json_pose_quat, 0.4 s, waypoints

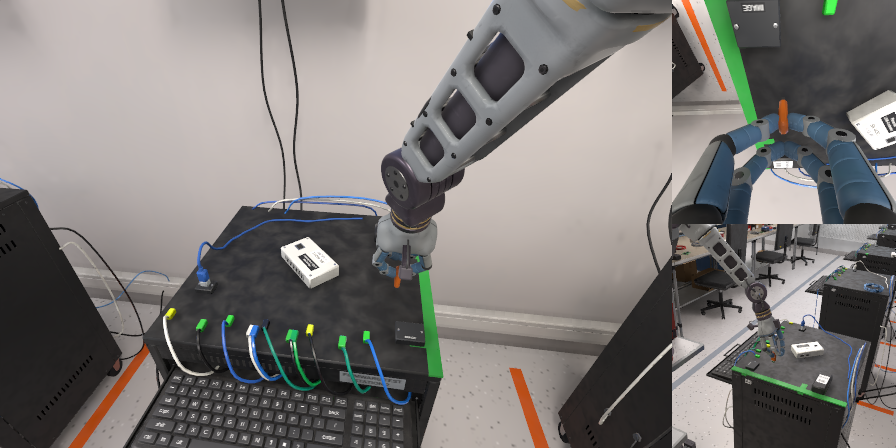R 765 153 1040, 39 1 -92, 0 100 1, 3, tips 18 -10 145, 18 9 145, -18 5 146, -18 -5 146. Camera 281 203 1441, 83 12 -55, 14 -99 0
{"arm": {"position": [0.765, 0.153, 1.040], "rotation": [0.197, 0.000, 0.980, 0.004], "gripper": 0.003, "thumb": [0.018, -0.010, 0.145], "index": [0.018, 0.009, 0.145], "middle": [-0.018, 0.005, 0.146], "ring": [-0.018, -0.005, 0.146]}}

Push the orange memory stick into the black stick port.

{"arm": {"position": [0.694, 0.131, 1.040], "rotation": [0.193, 0.004, 0.981, 0.002], "gripper": 0.000, "thumb": [0.018, 0.015, 0.129], "index": [0.018, -0.027, 0.120], "middle": [-0.018, -0.033, 0.116], "ring": [-0.018, 0.033, 0.116]}}
